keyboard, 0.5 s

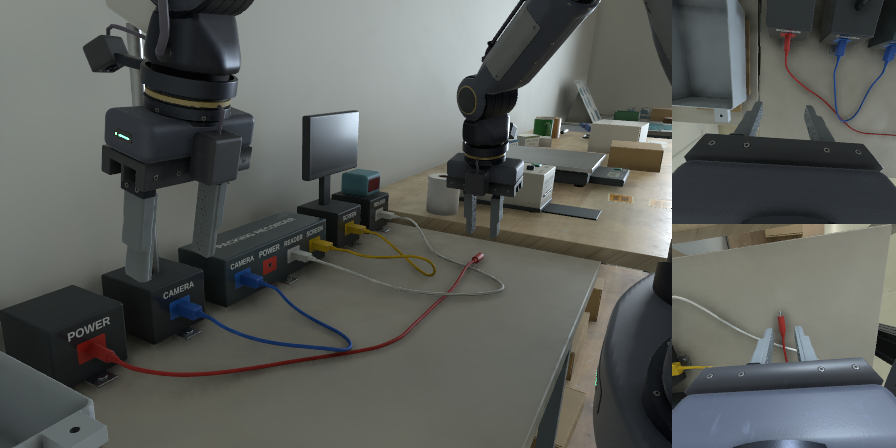R 254 257 866, 12 98 17, 83 0 -55, 30. L -133 155 426, -17 98 11, 53 0 85, 60. Base. Camera 322, 1 29 96, 100 -2 0

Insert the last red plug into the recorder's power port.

R> a4 f45 w2 q1
